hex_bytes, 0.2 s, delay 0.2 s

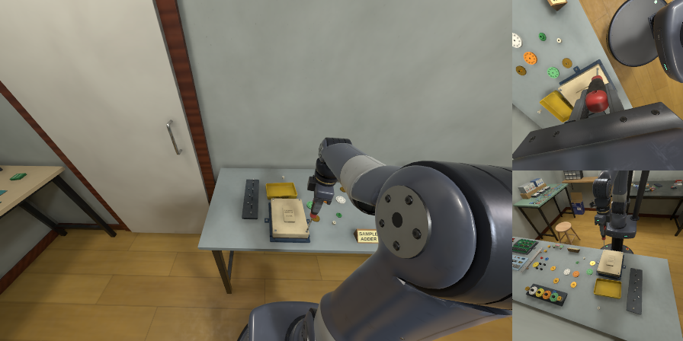R 210 474 380, 1 100 1, -25 1 -97, 31. Base. Camera 1505, 0 64 77, 100 0 0

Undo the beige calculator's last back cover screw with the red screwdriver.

7FB80286580680875DCD3800800800
